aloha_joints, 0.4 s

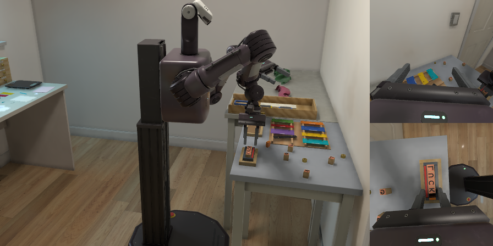R joints 126 4 -118 122 -69 26 113, 323 -72 57, -2 -31 -95, -100 7 0, 33. L joints 7 41 34 144 -79 -8 -97, 451 197 271, 77 -56 -29, -61 -79 -9, 110. Torso joints 625. Base. Camera 262 -1491 708, -14 92 -37, 99 15 -1
[0.125, 0.708, 0.591, 2.517, -1.373, -0.142, -1.692, 1.00, 2.190, 0.070, -2.060, 2.122, -1.201, 0.454, 1.964, 0.30, 0.625, 0.000, 0.000, 0.000]

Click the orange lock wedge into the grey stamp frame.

[0.123, 0.706, 0.590, 2.516, -1.372, -0.144, -1.696, 1.00, 2.299, -0.001, -2.023, 2.090, -1.162, 0.421, 1.627, 0.30, 0.626, 0.000, 0.000, 0.000]
